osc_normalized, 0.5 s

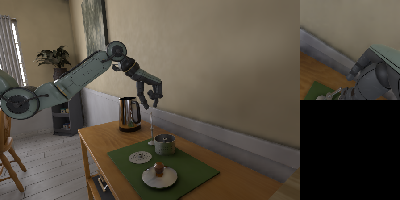R 809 -16 191, 7 0 -100, 99 7 7, 9, tips 19 36 149, 21 76 150, 8 52 90, -14 48 80. Camera 559 -649 337, 36 92 -18, 93 -37 -5

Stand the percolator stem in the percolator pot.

[-0.003, 0.001, -0.218, 0.000, 0.001, -0.006, 0.98, 0.006, 0.042, 0.000, 0.007, -0.032, 0.000, 0.000, 0.000, 0.000, 0.000, 0.000, 0.000]
